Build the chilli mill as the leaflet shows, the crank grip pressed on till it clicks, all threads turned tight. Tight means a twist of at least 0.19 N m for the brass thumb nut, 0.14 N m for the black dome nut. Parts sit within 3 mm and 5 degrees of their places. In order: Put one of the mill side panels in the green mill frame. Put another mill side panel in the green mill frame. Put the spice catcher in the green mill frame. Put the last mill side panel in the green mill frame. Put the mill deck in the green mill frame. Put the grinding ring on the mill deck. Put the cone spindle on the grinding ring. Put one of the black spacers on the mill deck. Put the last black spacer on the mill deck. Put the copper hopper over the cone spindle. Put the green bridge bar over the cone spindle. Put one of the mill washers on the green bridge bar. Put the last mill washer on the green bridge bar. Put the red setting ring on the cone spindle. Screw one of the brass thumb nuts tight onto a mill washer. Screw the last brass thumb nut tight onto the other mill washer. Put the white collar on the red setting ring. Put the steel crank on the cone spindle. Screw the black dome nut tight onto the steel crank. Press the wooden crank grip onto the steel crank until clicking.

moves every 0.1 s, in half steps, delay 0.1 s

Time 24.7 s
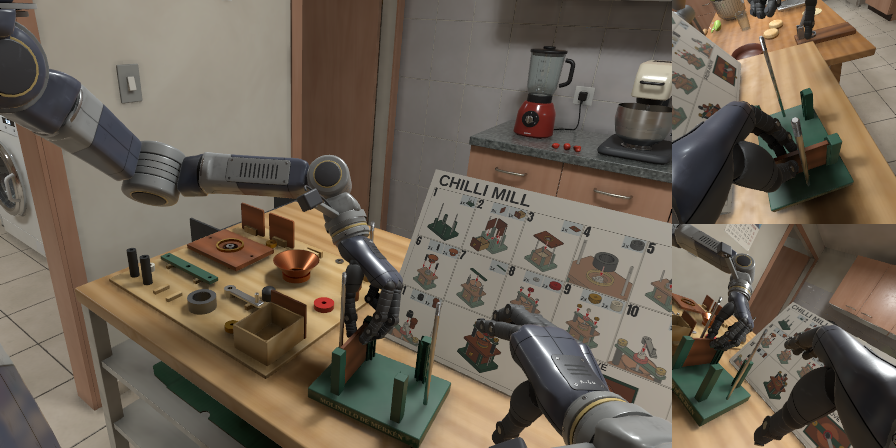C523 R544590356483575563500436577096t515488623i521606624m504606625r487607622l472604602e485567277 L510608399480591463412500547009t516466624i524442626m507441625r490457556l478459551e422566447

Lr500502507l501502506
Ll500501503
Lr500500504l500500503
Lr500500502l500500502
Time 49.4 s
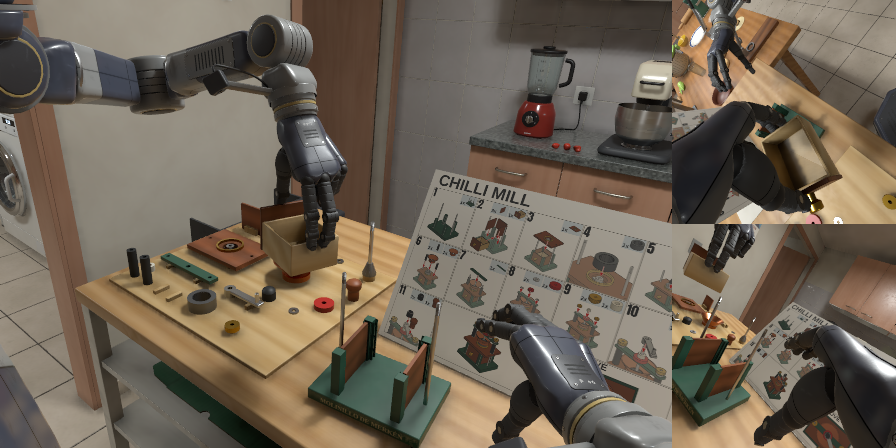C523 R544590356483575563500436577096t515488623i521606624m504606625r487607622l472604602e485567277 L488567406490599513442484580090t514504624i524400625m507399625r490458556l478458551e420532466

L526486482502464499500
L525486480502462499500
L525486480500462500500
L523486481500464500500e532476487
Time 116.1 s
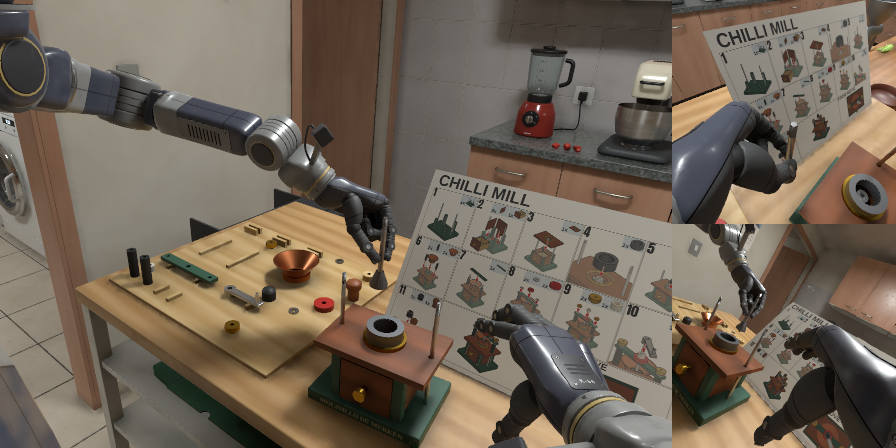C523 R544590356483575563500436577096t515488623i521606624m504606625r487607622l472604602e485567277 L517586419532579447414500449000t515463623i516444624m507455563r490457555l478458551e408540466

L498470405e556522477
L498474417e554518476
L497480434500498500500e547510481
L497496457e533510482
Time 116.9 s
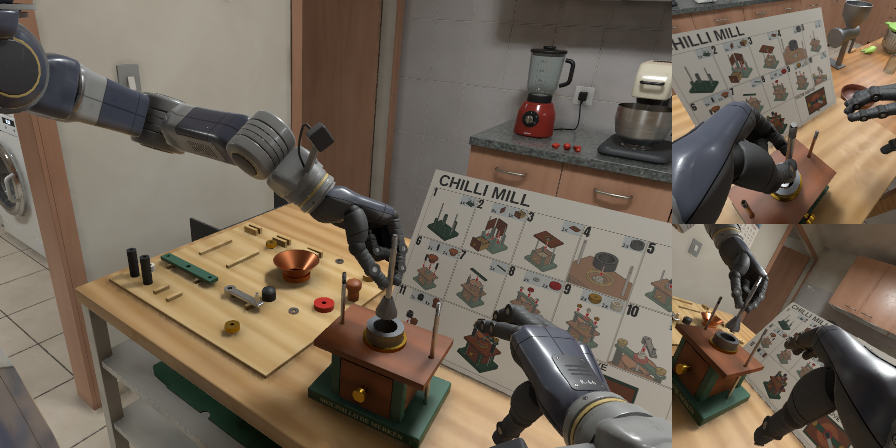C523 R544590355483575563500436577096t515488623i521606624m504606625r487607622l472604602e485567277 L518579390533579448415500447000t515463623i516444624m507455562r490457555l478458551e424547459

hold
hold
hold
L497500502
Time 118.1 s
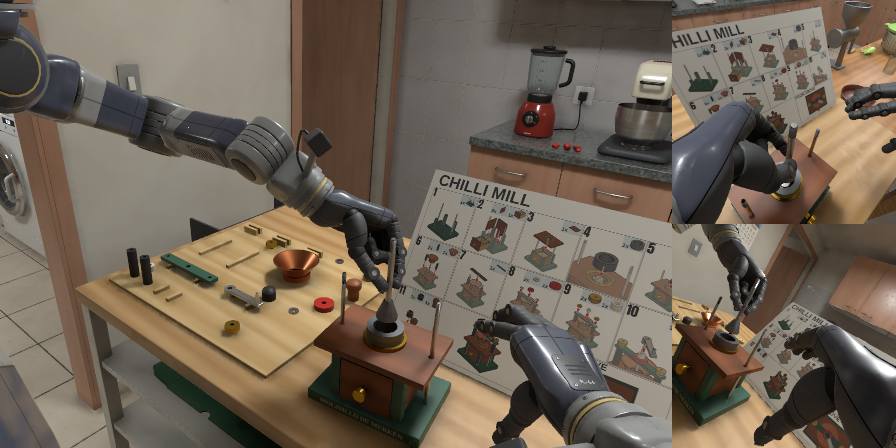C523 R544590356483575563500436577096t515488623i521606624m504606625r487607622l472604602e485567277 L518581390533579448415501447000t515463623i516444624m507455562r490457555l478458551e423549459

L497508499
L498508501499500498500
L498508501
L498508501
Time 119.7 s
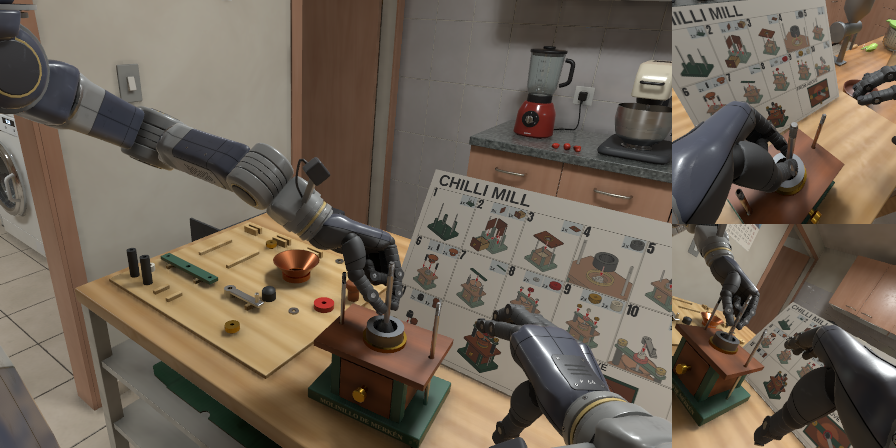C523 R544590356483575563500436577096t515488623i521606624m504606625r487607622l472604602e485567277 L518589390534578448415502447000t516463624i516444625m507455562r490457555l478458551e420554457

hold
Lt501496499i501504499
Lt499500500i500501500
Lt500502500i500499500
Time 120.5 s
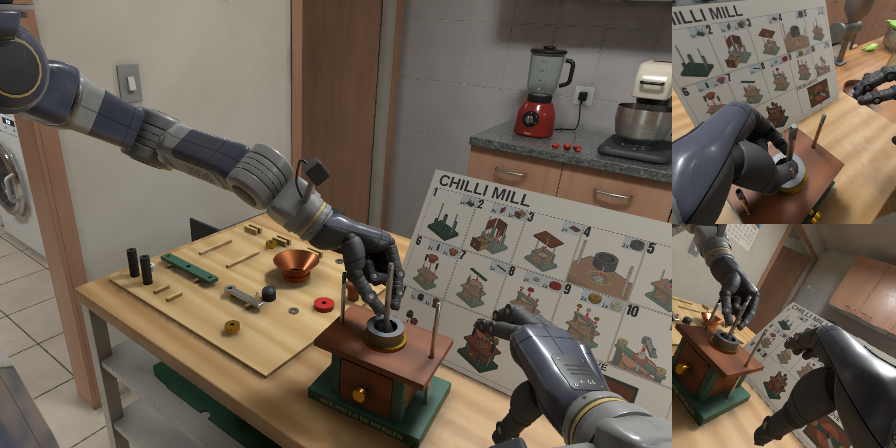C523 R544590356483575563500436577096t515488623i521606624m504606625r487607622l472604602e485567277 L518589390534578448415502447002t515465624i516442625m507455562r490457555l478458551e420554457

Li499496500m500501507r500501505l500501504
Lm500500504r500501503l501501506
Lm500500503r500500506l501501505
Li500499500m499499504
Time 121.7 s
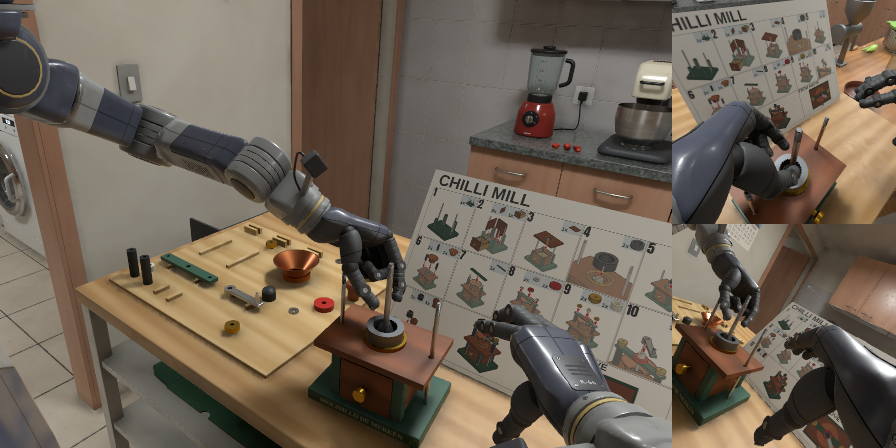C523 R544590355483575563500436576096t515488623i521606624m504606625r487607622l472604602e485567277 L517587392534578448415502447011t515471624i515434625m506456574r490460566l478461560e419552458

L493472507
L495486503e505484504
hold
hold
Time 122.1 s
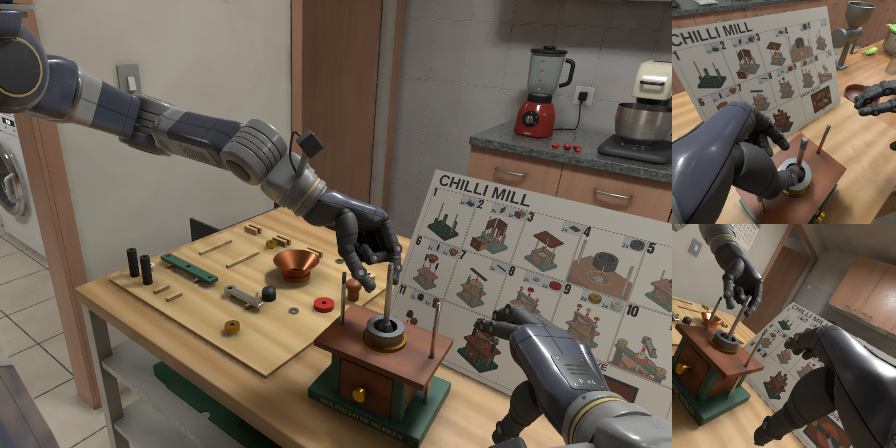C523 R544590356483575563500436577096t515488623i521606624m504606625r487607622l472604602e485567277 L515582394534578448415502447011t515471624i515434625m506456574r490460566l478461560e418549460

hold
Lt500501501i500498501m500500501
Lt499510503i500488503m499499512
Lt499524502i501476502m499490532
Lt500534499i504468499m498461547
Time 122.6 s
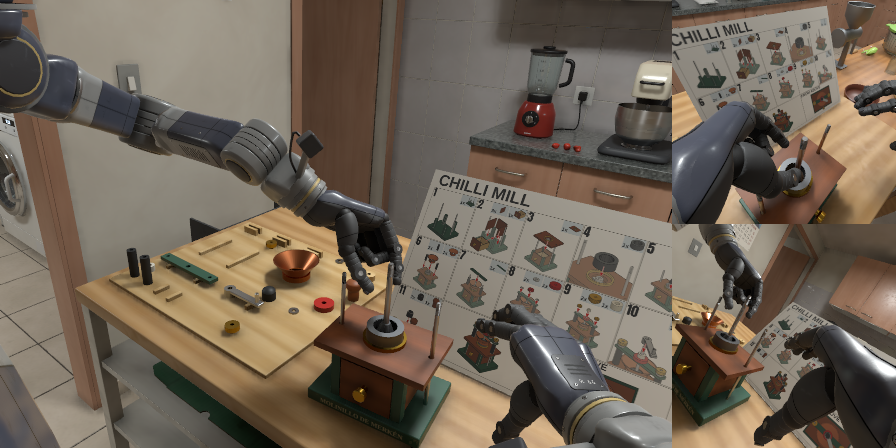C523 R544590356483575563500436577096t515488623i521606624m504606625r487607622l472604602e485567277 L515582394534578448415502447016t515474625i515430627m506457577r490460566l478461560e418549461

Lt501530497i507474497m500441537
Lt501519497i506484497m501455518
Lt500508498i505494498m502472502
Lm501489499
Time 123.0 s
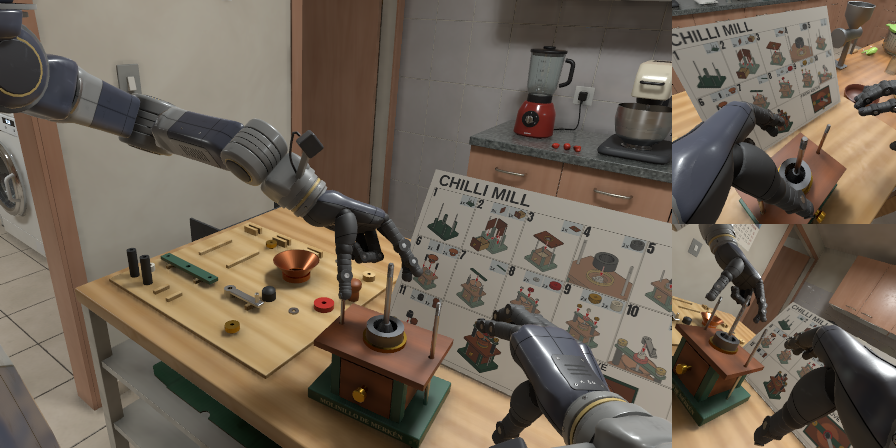C523 R544590356483575563500436577096t515488623i521606624m504606625r487607622l472604602e485567277 L515582394534578448415502447096t515511624i522396625m505402626r490460566l478461560e418549461

hold
Li500496499m500498500
L494486501501498502500
L487462506503496501500
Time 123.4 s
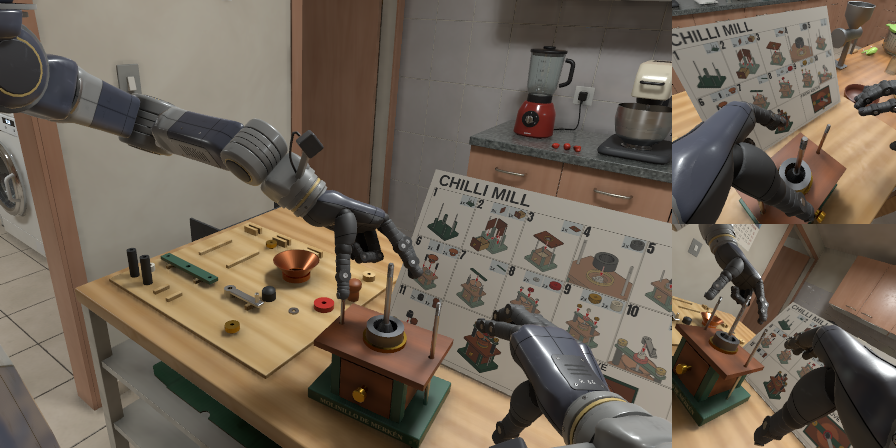C523 R544590356483575563500436577096t515488623i521606624m504606625r487607622l472604602e485567277 L515582394534578448415501447096t515512623i524397625m506394625r490460566l478461560e418549461

L487458506503498501500e502490503
L492478502e496532486
Le490568469
L498500501e488576458
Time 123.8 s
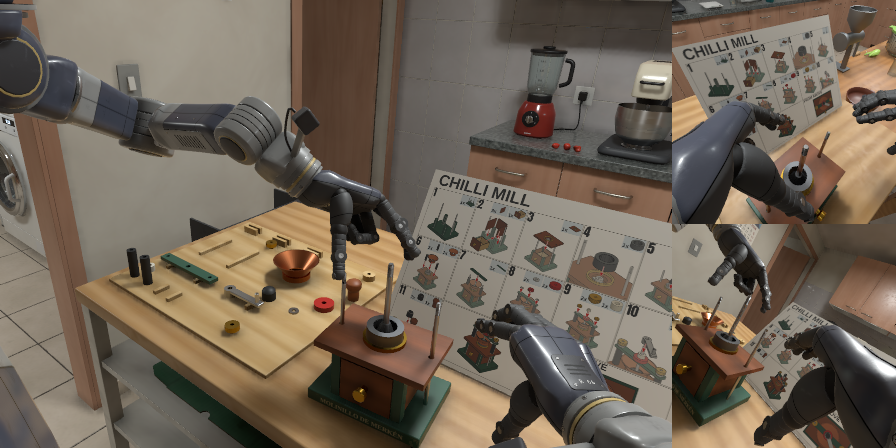C523 R544590356483575563500436576096t515488623i521606624m504606625r487607622l472604602e485567277 L514576395534579449416502446096t515512623i523395625m506394625r490460566l478461560e418550460

Le490572452
Le492568449
L497498499502498499500e494564445
Le498558443
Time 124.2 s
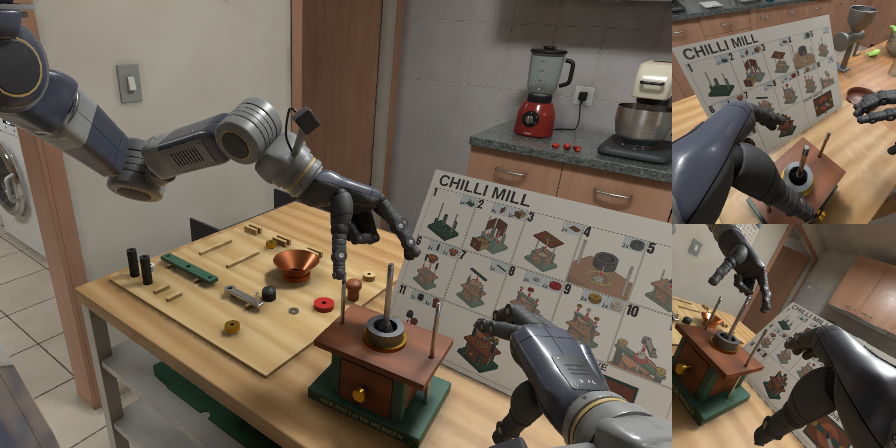C523 R544590356483575563500436577096t515488623i521606624m504606625r487607622l472604602e485567277 L514576395534579449416501446096t515512623i523395625m506394625r490460566l478461560e415566450

Le498552440
Le498546440
Le501540441
Le502536442
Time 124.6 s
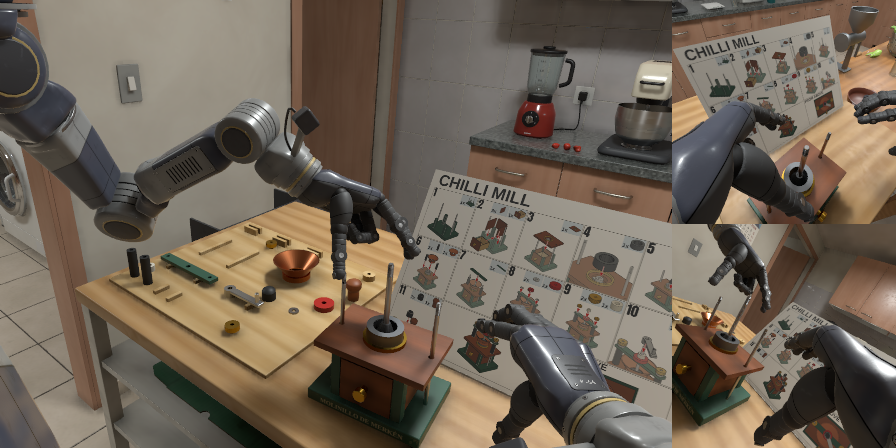C523 R544590355483575563500436577096t515488623i521606624m504606625r487607622l472604602e485567277 L514576395534580450416502446096t515512623i523395625m506394625r490460566l478461560e414578437

Le502530442
Le504524446
L485498509501498502500t500492501i500509501m500508500e497522453
L458496523506492506500t500489501i500512501m500512500e485518467
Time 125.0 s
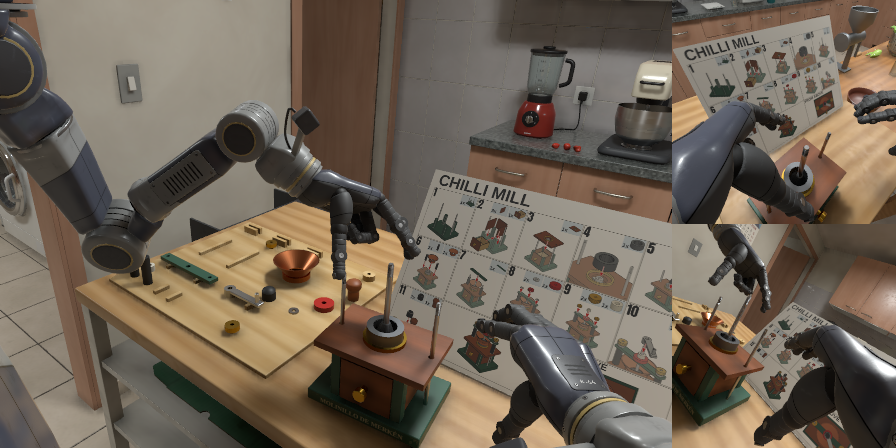C523 R544590355483575563500436576096t515488623i521606624m504606625r487607622l472604602e485567277 L513576395534580450416501446096t515512623i523395625m506394625r490460566l478461560e414585424

L435498535509488506500t500487501i500512500m500512500
L419508548510486508500t500488500i500510499m500512500
L410516553511486510500t500488500i500510500m500512500
L409518554511488510500t500487500i500512500m500512500
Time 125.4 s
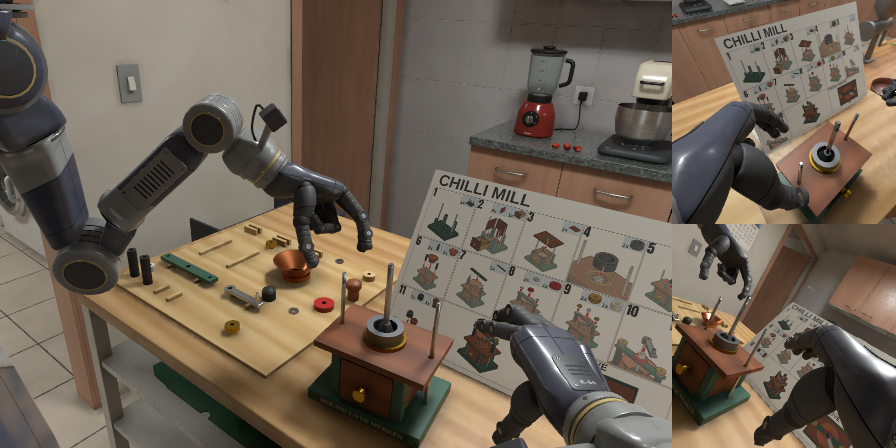C523 R544590355483575563500436576096t515488623i521606624m504606625r487607622l472604602e485567277 L498577404533585458421501438070t515496624i523412625m506410625r490460566l478461560e407589416

L409520554511488510500t500487500i500512500m500512500
L409520554511486510500t500489500i500512500m500512500
L408520552509486511500t500491500i500511500m500512500
L409520554509486511500t500492500i500505500m500505500
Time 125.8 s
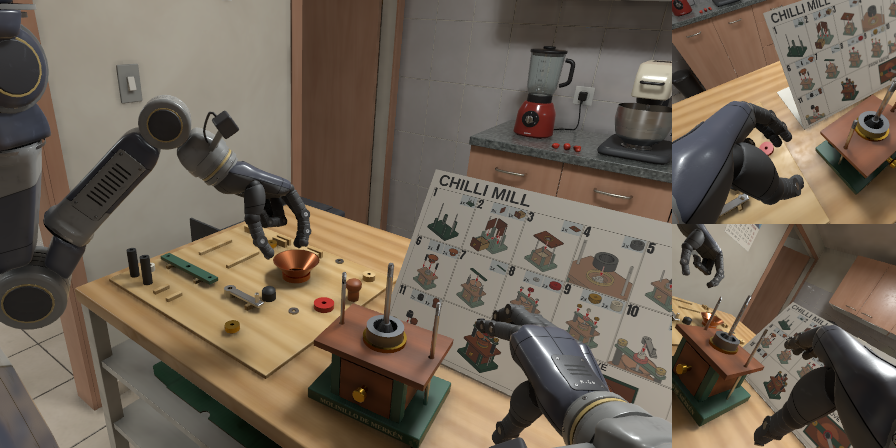C523 R544590355483575563500436576096t515488623i521606624m504606625r487607622l472604602e485567277 L481581415531589467427500431043t515483624i523425625m506423625r490460566l478461560e394593398

L409518554511486510500t500497500i500503500m500504500
L409520554512486512500t500497500
L410520553512486512500t500498499i500503499m500503499
L411520554509486511500t500498500i500501500m500501500
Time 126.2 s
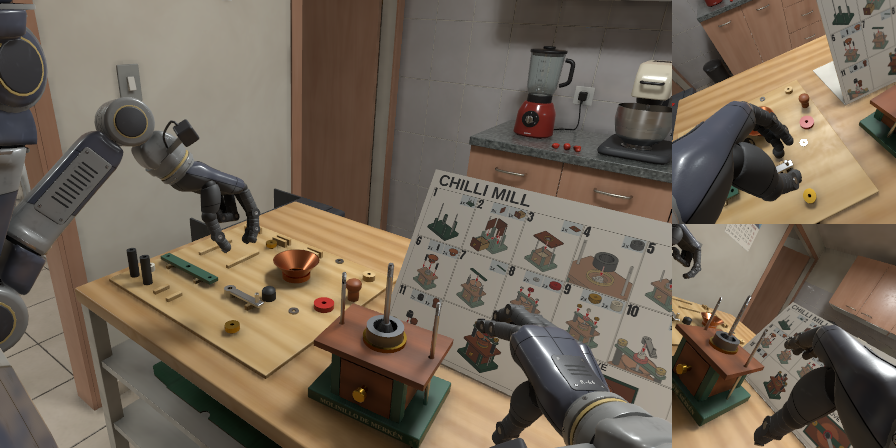C523 R544590355483575563500436576096t515488623i521606624m504606625r487607622l472604602e485567277 L458586428527594478436500423030t515476624i523431625m506431625r490460566l478461560e390590378

L410520556507486512500
L410520556507488512500
L409520554507488512500e528498492
L409520554507486515500e528502504
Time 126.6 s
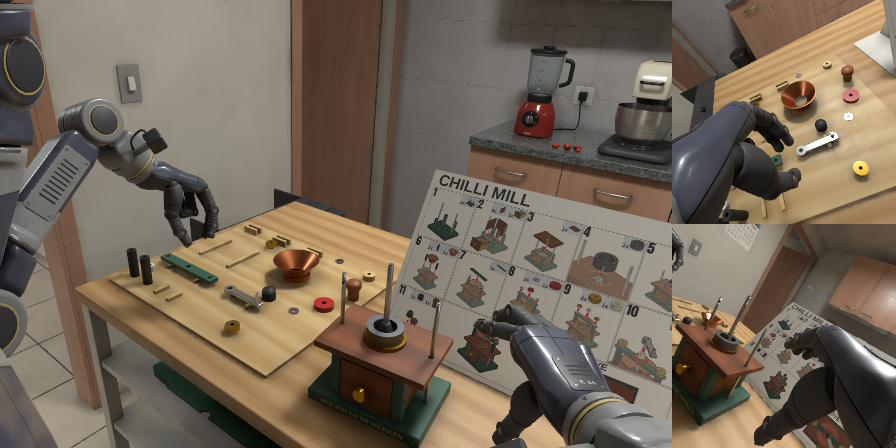C523 R544590355483575563500436576096t515488623i521606624m504606625r487607622l472604602e485567277 L438591440520597486444500417028t515474624i523432625m506431625r490460566l478461560e393588369

L411520554507486515500e524506516
L411520554507486512500e517508525
L409520554507486512500e513510529
L409520554506486513500e510510536
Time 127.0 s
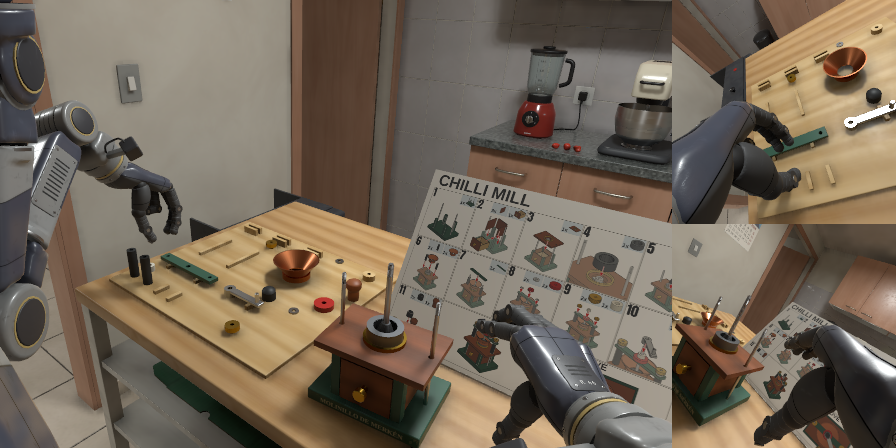C523 R544590355483575563500436576096t515488623i521606624m504606625r487607622l472604602e485567277 L421595451513599492452499412028t515474624i523432625m506432625r490460566l478461560e398589372

L412520552506486513500e507510538
L418518550507488512500
L428516544506490510500
L443512533505490509500
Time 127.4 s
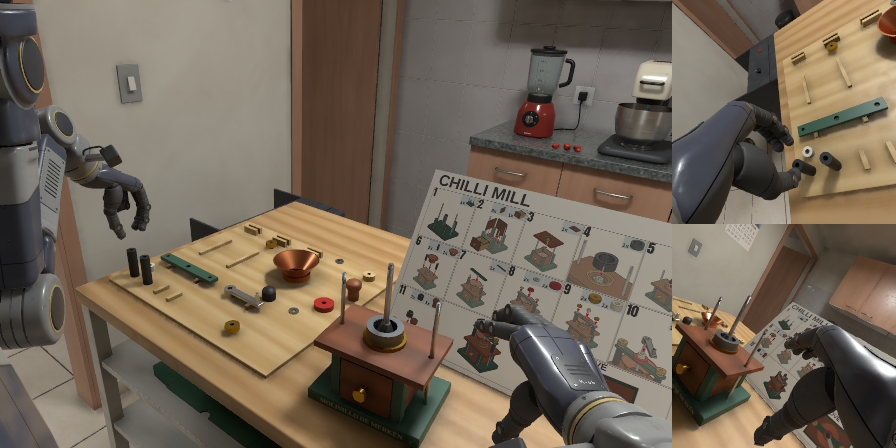C523 R544590356483575563500436577096t515488623i521606624m504606625r487607622l472604602e485567277 L399600464504600498462500407028t515474624i523432625m506432625r490460566l478461560e400591380

L465508519504494507500
L485502507
hold
hold
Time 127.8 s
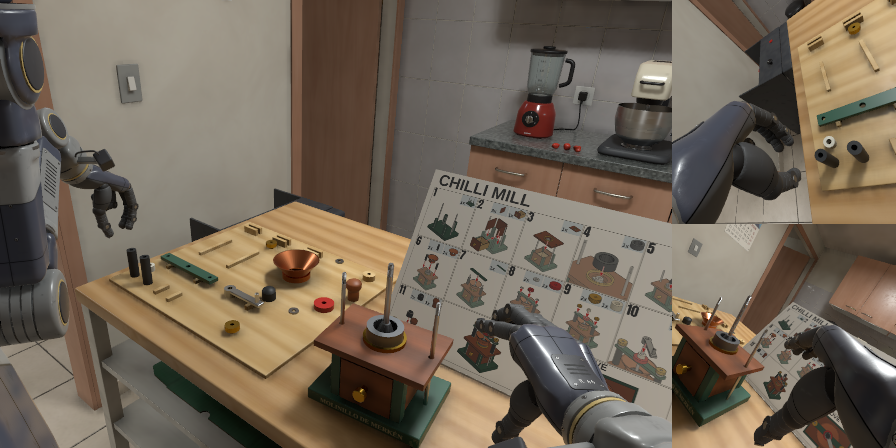C523 R544590356483575563500436577096t515488623i521606624m504606625r487607622l472604602e485567277 L393601468500600500465500406028t515474624i523432625m506432625r490460566l478461560e400592384

hold
hold
L516514492
L533530485
L533538485500498500500
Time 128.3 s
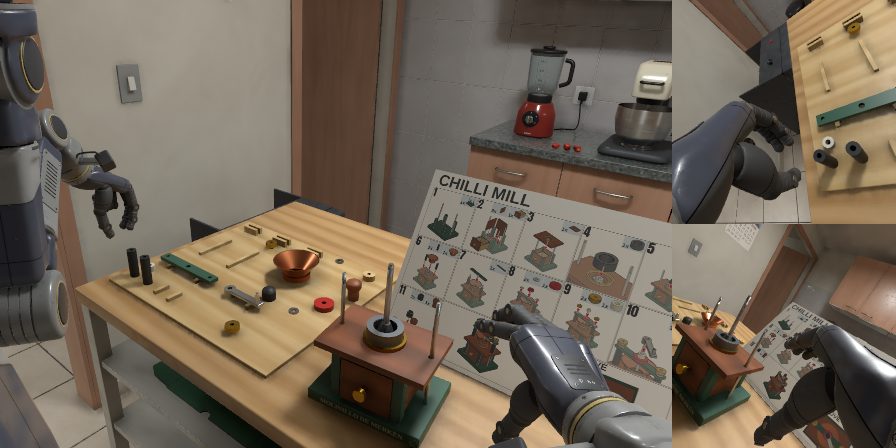C523 R544590356483575563500436577096t515488623i521606624m504606625r487607622l472604602e485567277 L394601468500600500466500406028t515474624i523432625m506432625r490460566l478461560e400591382

L521540489
L510540494
L502540499t500496500i500504500m500504500
L498534501t500495500i500505500m500505500
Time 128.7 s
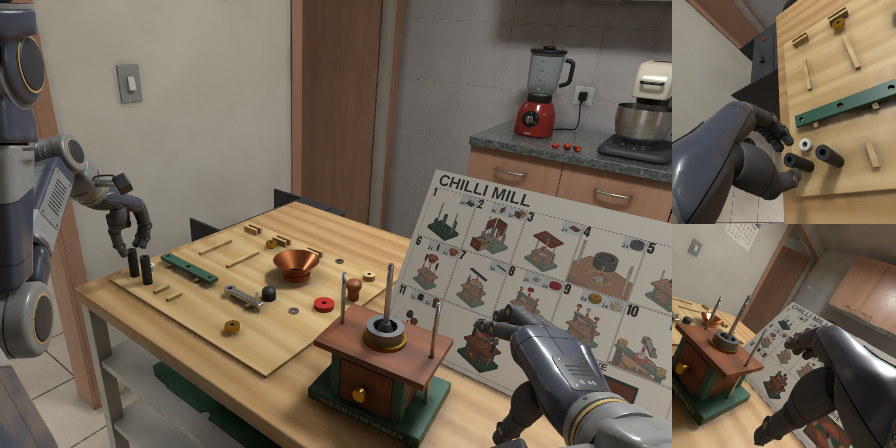C523 R544590355483575563500436576096t515488623i521606624m504606625r487607622l472604602e485567277 L400610465500600500466500406028t515474624i523432625m506432625r490460566l478461560e401589372

L497526499t500495500i500505500m500505500
L497514499t500496500i500506500m500505500
Lt500496500i500505500m500505500
Lt500496500i500506500m500505500
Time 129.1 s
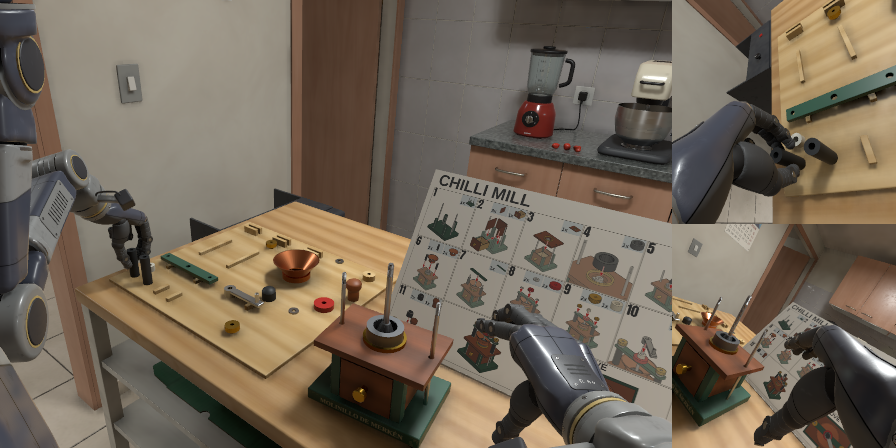C523 R544590356483575563500436577096t515488623i521606624m504606625r487607622l472604602e485567277 L400617465500600500466500406018t515469624i523437626m506437625r490460566l478461560e401588369

Lt499500500i500506500m500505500
Li500506500m500500499
Lt500498499i500503499m500502499
Lt501491498m500503499
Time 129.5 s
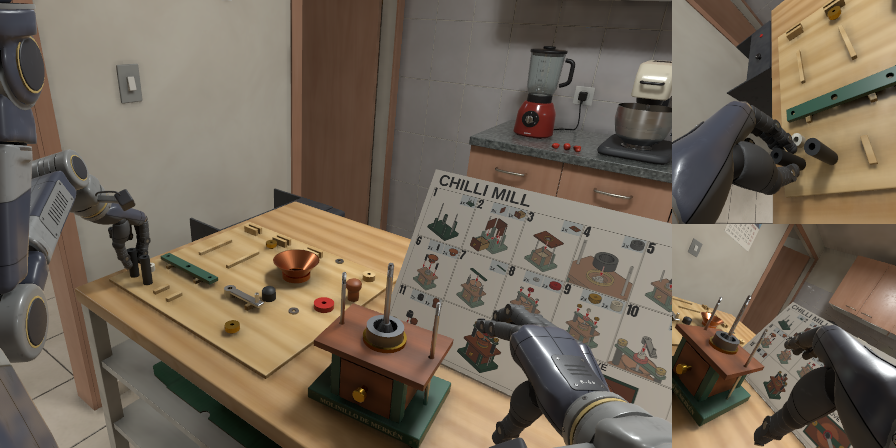C523 R544590355483575563500436576096t515488623i521606624m504606625r487607622l472604602e485567277 L400617465500600500466500406012t515469625i524444626m506441626r490460566l478461560e401588369

Lt502486496i499502498m500506498r500500497l501500497
Li499503499
Lt501490497i499505498r500500497
Lr500500497l501500497
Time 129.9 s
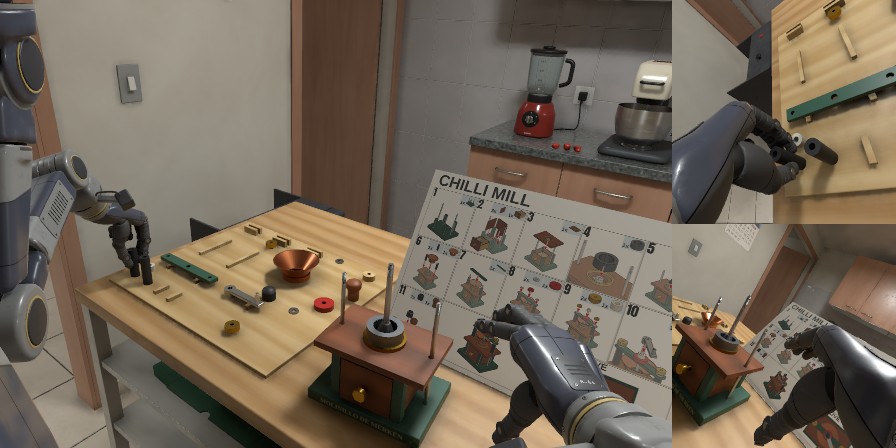C523 R544590355483575563500436576096t515488623i521606624m504606625r487607622l472604602e485567277 L400617465500600500466500406009t515466624i524443626m506441626r490460564l479461557e401588369

Lr500500497
L497496499
L498476501t501489497m500506497r500500497l500500498
L500450500l500500498
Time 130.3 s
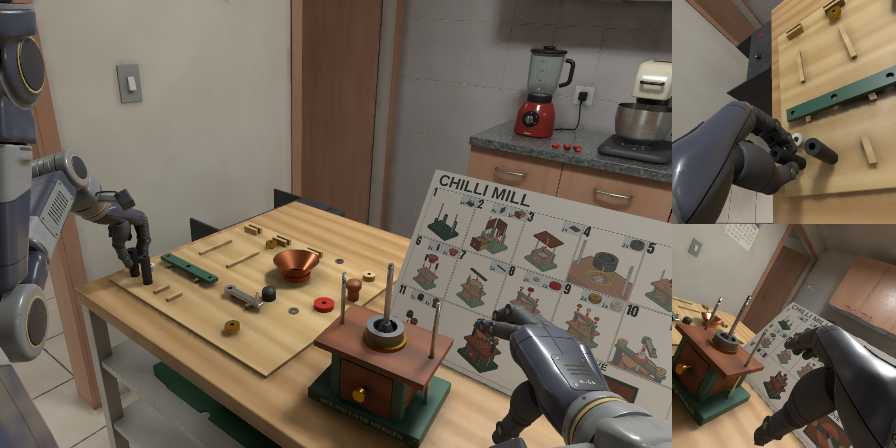C523 R544590356483575563500436577096t515488623i521606624m504606625r487607622l472604602e485567277 L400617465500600500466500406009t515467624i524444625m506441626r490460560l479461555e401588369

L502432496499502498500r500499497l500499498
L511426491t501488496i499505498
L531436478498504501500t501487496m499507497l500499499
L552452463498508501500i498506498r499499499l500499499
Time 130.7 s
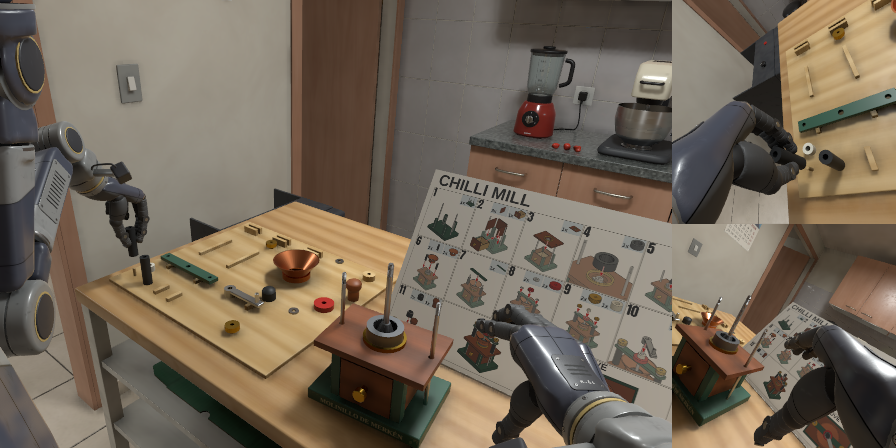C523 R544590355483575563500436576096t515488623i521606624m504606625r487607622l472604602e485567277 L401605464500600500466500406009t515467624i524444625m507441625r491460558l479460552e400590375

L569464453499508498500t501486496
L581470445499508498500r499499499l500499499e484490466
L585472443500508500500r500499499e479490473
L585472443500508500500e469496491
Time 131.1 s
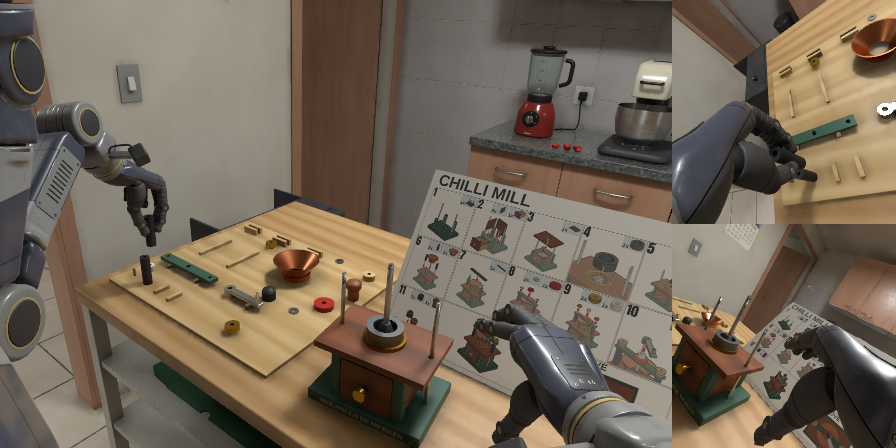C523 R544590356483575563500436577096t515488623i521606624m504606625r487607622l472604602e485567277 L414595456500600500461500408009t515466624i524444625m506441625r490459557l479459551e396588371

L583472444499508498500e466506516
L583472444499510498500e472514546
L583474444499510498500e485520575
L584474446499508498500
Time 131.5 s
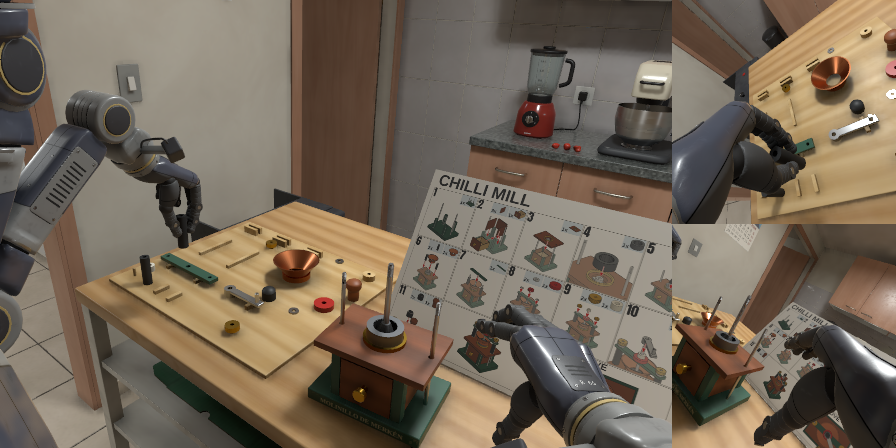C523 R544590355483575563500436576096t515488623i521606624m504606625r487607622l472604602e485567277 L434589443500600500455500411009t515466624i523444625m506441625r490458556l478459551e390589374

L586474445497508499500
L578474447499508498500
L552480466e551498579
L526490482e538498516
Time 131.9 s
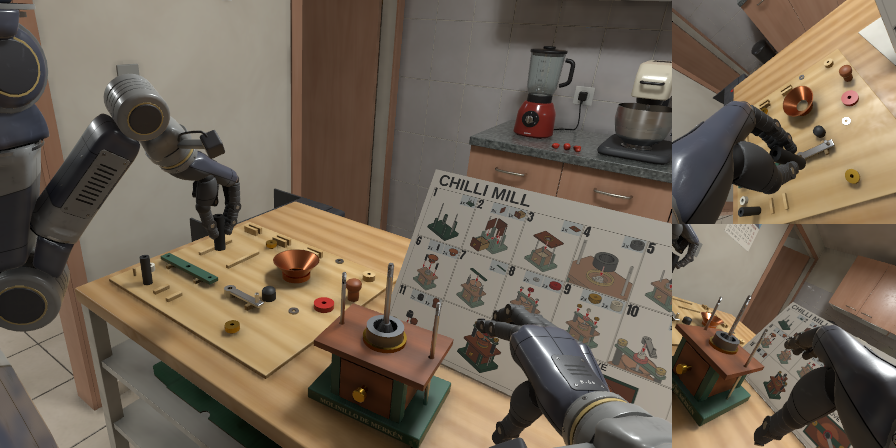C523 R544590356483575563500436577096t515488623i521606624m504606625r487607622l472604602e485567277 L455582430500600501449501414009t515466624i523444625m506441625r490458556l478459551e395593400

L513496487497502499500e527500486
L510496489500504500500e522500482
L511494491e523500481
L514494492500502500500e522498479
